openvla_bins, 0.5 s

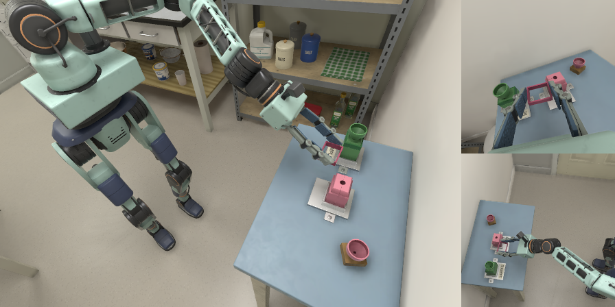R 238 -14 580, 75 65 11, -54 70 -48, 54. Base. Camera 594, -12 -62 -78

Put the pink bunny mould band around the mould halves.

138 170 98 127 117 115 76 128 128 128
